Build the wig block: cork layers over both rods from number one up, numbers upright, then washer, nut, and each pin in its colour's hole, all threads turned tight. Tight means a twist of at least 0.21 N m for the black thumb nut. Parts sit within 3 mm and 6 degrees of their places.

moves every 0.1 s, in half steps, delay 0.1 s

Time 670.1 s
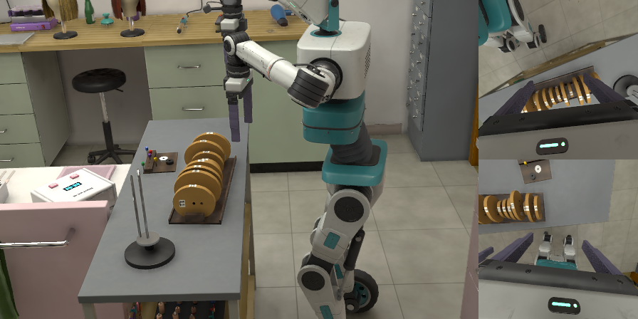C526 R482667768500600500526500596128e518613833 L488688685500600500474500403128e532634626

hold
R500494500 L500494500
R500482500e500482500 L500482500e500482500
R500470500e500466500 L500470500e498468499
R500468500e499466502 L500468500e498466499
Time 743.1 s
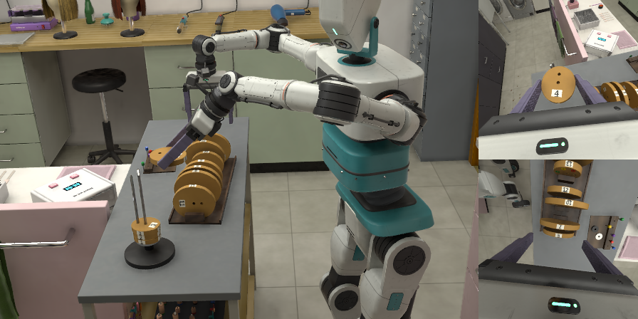C526 R459706745500600500400500509128e519649790 L440672612430571508511500599084e541617555

hold
R500502500 L493500500
R500504500 L480500497
R500510500 L458502495497500498500
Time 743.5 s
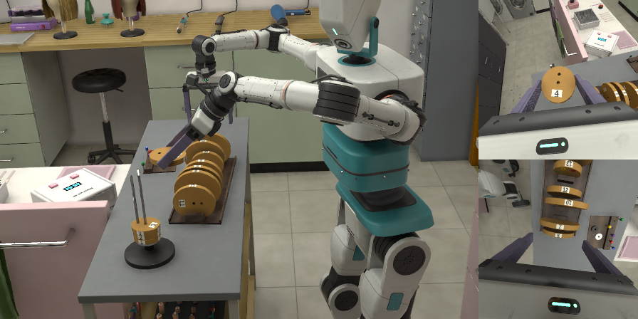C526 R459706745500600500400500509128e519649790 L440672612430571508511500599084e541617555

R498518499 L434502492495500497500e463504538
R498530499 L425504492494500499500
R500544500 L433506491496500500500
R500558500 L452510494497500501500
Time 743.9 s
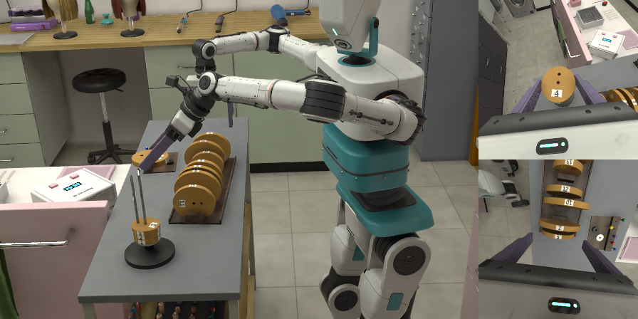C526 R459710745501600500400501509128e519650790 L427673610431573505511503599084e533618562

R500568500 L478516498
R500570500 L493520500
R500568500 L498520499
R500556500 L501518498
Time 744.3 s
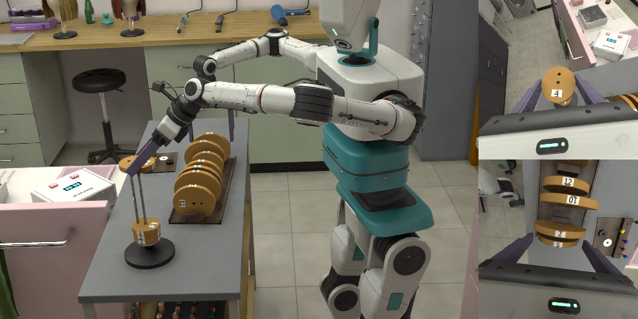C526 R459725745501600500400501509128e519653790 L420676610431573504511505599084e529622565

R500538500 L501512498
R500520500 L500506500
R500506500
hold
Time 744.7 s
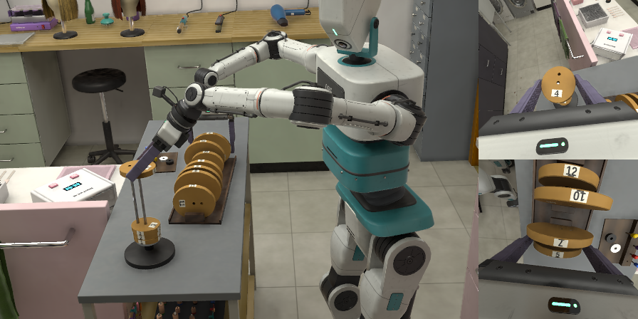C526 R459734745501600500400501509128e518655789 L420679609431573504511505599084e529623565

R500500500499500502474
L502500501
hold
L500500500
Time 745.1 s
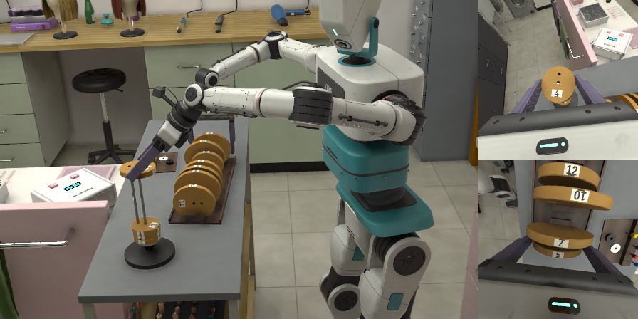C526 R459734745500600500400500509128e518655790 L420679609431573504511505599084e529623565

hold
hold
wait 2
L500506500
L500512500
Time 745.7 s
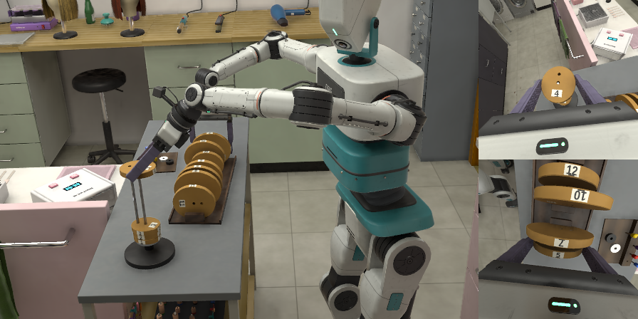C526 R459734745500600499400500509114e519655790 L420679609431573504511505599084e529623565

L500526500
L500538500
L500556500506500501500
R500498500 L500572500510500504500e497530486
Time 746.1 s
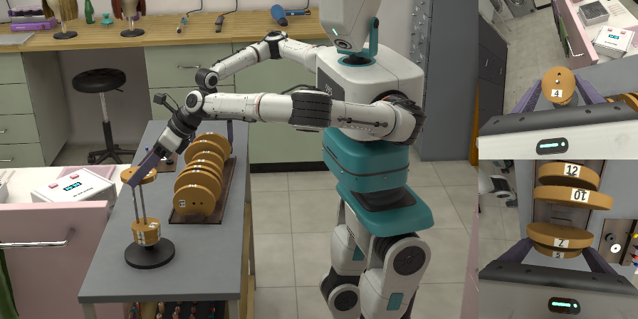C526 R459734745500600499400500509114e519655790 L420684609431573504511505599084e528625564

R498482499 L500590500507500504500e491536492
R500460500 L500596500e487540499
R500430500 L500594500
R500406500 L500584500
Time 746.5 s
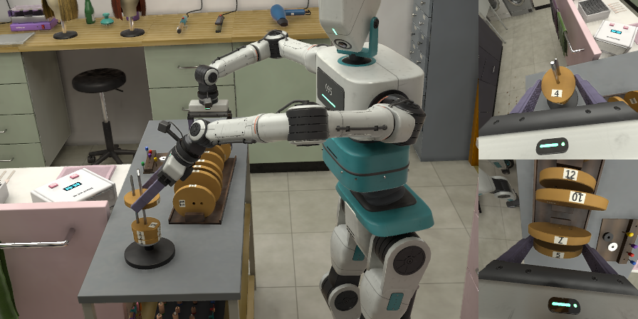C526 R459730745500600499400500509114e519654790 L420703609430571508511500599084e526633563

R501394498e498476496 L503560499
R502394497501498498500e491476495 L503534499
R501406487498494499500e486480492 L500516500
R501424472494488499500e482478487 L500508500500500500516
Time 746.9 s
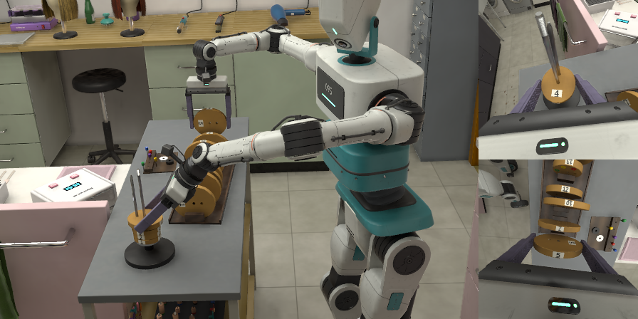C526 R459707744500600500400500508114e519649790 L420717609430571508511500599084e524640563

R499442452489480498500e475480483
R499458436487474499500e472488480 L500502500
R501472426485470498500
R504478420482468498500 L500498500
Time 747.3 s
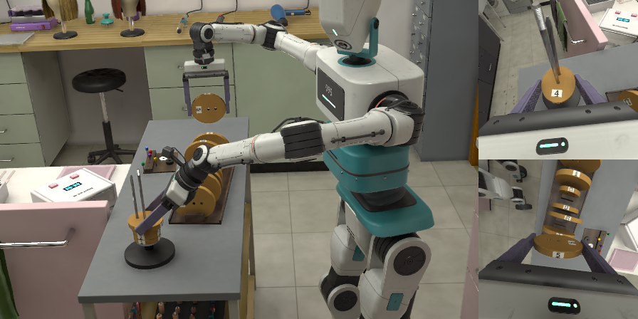C526 R459693734501600492400501494114e514645786 L420718609430571508511500599085e524641563

R504478418481468500500 L506484499
R503478419482468498500 L517464496
R503478419482466498500 L531440496
R504476418482466498500 L543420496e535442474
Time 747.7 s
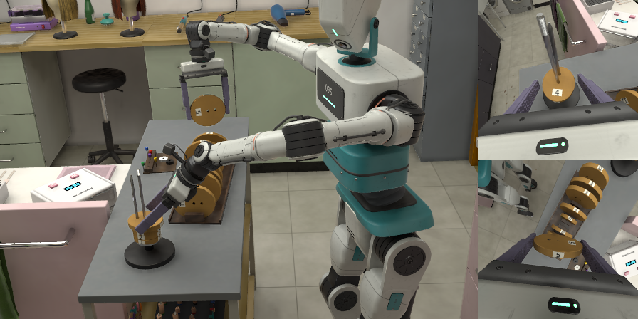C526 R460688717506598481405500469114e507644781 L422714609430571508511500599100e525639561

R504476420482468498500 L553414497497506501500
R504476420481468500500 L559420499494510501517
R504480420481468500500 L568428500491518504500
R504482420481468500500e469496460 L578436503487524506500
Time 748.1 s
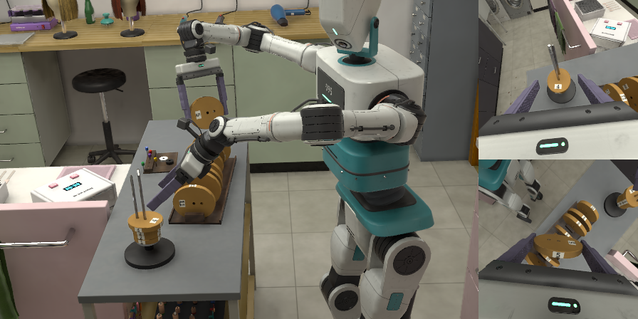C526 R461683698514594470416495446114e499643772 L433696609429570509515502599100e535628554

R505482419480470502500e474494463 L583440506486528508500
R503484419479470504500 L586442506485530509500
R503488419478470505500 L587444507483532508500e578482461
R503492419478472505500 L587444507482532510500e582484466
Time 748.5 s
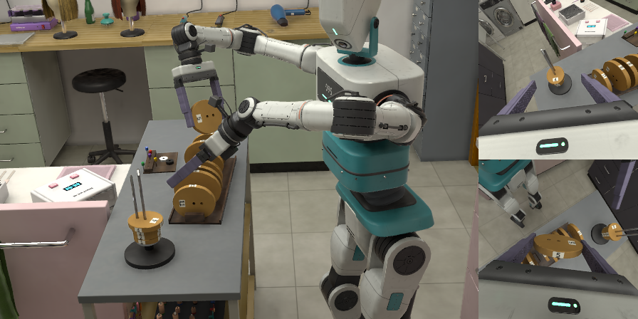C526 R462679680522589461432485428114e492643763 L451682610427566516534514593117e551621545

R503492419477474507500 L586444506484530511500e584492467
R504496418478474510500 L581448505485528509500
R504498418477474511500 L562460505489522507500
R501500418475474510500 L542476505490518505500
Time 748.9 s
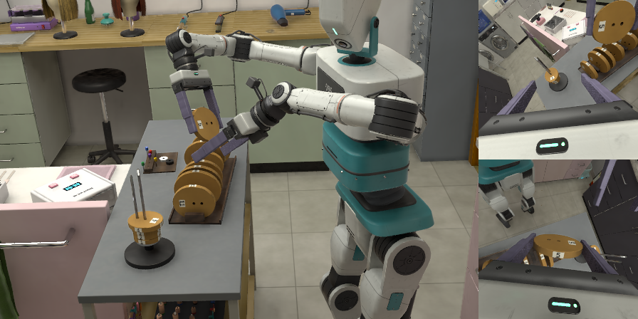C526 R463677662527583451450469419114e487645753 L470670611426563525552529580117e569620538

R501500418473474509500 L520488503476524509500
R503502419475474510500e486518454 L504496500461534514500
R504504418475476510500e488518450 L500500500448544520500
R504502418475476510500e486520447 L500502500441550523500
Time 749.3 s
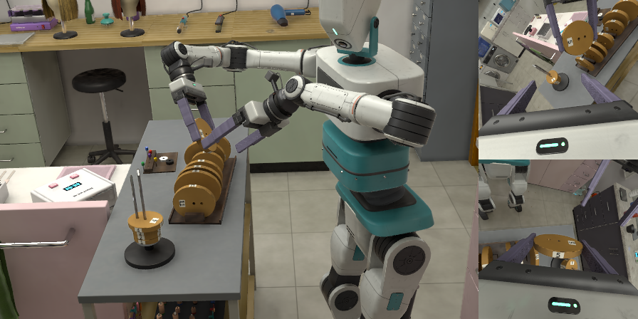C526 R464678646532576443468452418114e483650742 L476666612427562527561543566117e574621536

R504502418475476510500e489522442 L500502500438554525500e504490505
R503500419474476512500e490520435 L500500500436554524500
R504502420474476512500e495518436 L500498500436554524500
R504502425475478510500 L500500500439554523500
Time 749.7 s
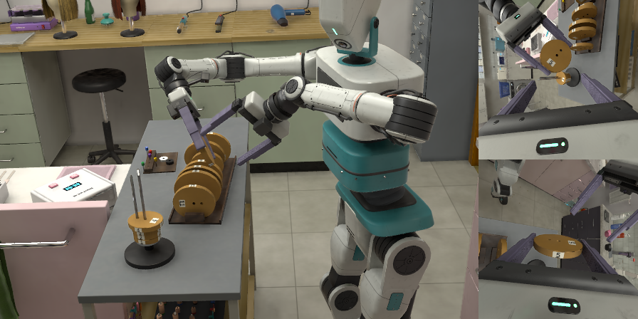C526 R465678625539566435491433426114e481654728 L476666612426562527565575505117e575619537

R502502443481482507500 L500500500444548522500
R501500463490488505500 L498500499455538517500
R500498481493496503500 L500500500473522509500
hold
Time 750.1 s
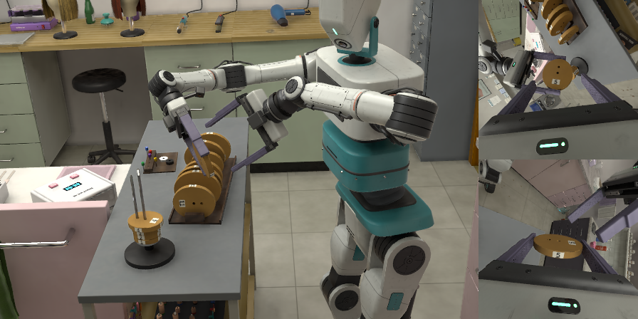C526 R466678612545558433505423436114e481657716 L476666612427562527545575451117e575618537

hold
hold
L493506503
L484514507
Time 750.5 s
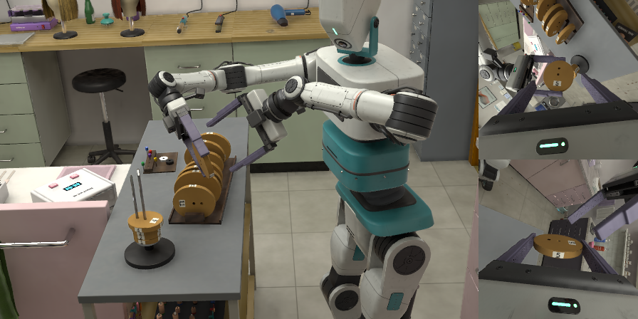C526 R466678612545558432505422437114e481657715 L476666612427562527543573447117e575618537

L472524511
L461532514
L458536514499500502500
L460534515
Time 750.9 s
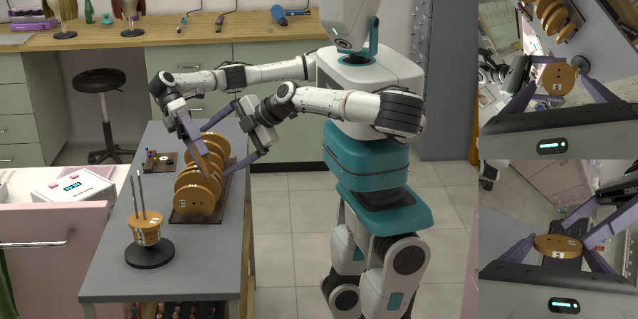C526 R466678612545558432505422437114e481657715 L470671614427562527543573447117e568617539

L472526511
L482514506e483500508
L492506502502500501500e494498506
hold
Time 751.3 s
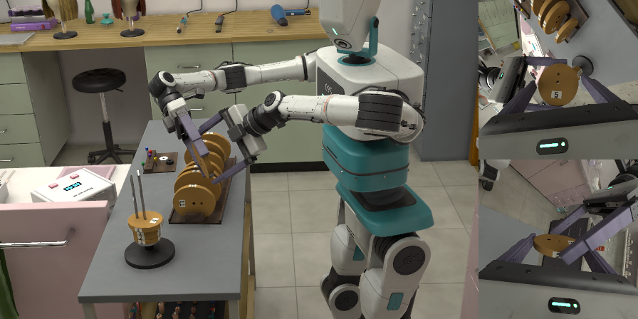C526 R466678612545558432505422437114e481657715 L463677616426562527542573447117e560618542

R500500500
L500498500500500500471
L500500500
hold
hold
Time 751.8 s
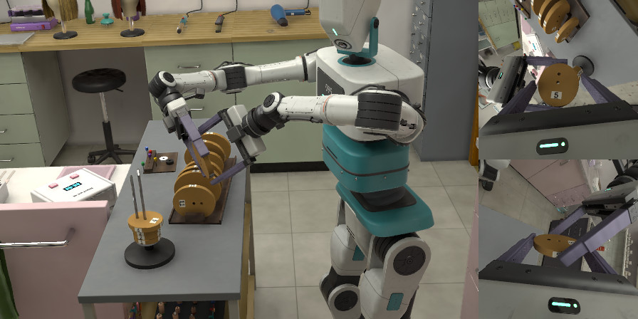C526 R466678612545558432505422437114e481657715 L463677616426562527542574447112e560618542

hold
L500500500
hold
hold
R500500500500500500514
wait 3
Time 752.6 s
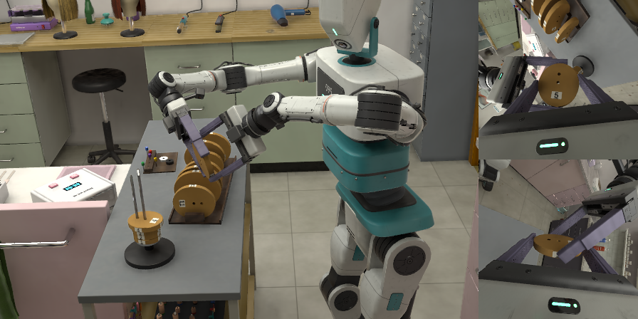C526 R466678612545558432505422437114e481657715 L463677616426562527542574447101e560618542

hold
hold
R496494507
R488484519
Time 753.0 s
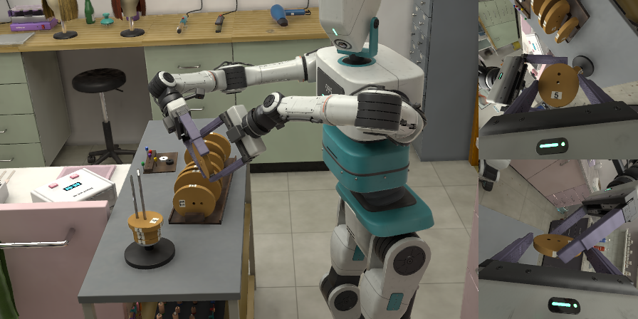C526 R466678612545558432505422437128e481657715 L463677616426562527542574447101e560618542

R478470536
R466456555
R460450565502500501500
R462454570503500502500e499458521
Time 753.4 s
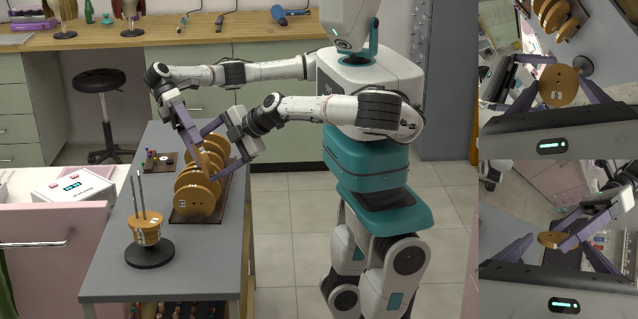C526 R461672619545558432505422437128e481654718 L463677616426562527542574447101e560618542

R473476570510502504460 L494498499498498499500
R488508570520506505460 L483496497499494497500
R499536570528508508460 L467492496499490494500
R505552571531508510460 L450486490496484491500
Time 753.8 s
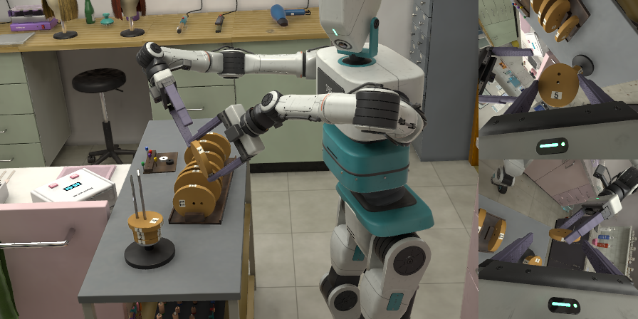C526 R455667635541564436505428431120e481648725 L461677616426563526544573448101e558617543

R510558572531508510460 L439484488495480490500
R510558572533510511460e510496556 L436482489496478491500e454470552
R510556572532510513460e511494551 L445484490497480493500
R510556572532510513460e513494548 L461488490498486496500
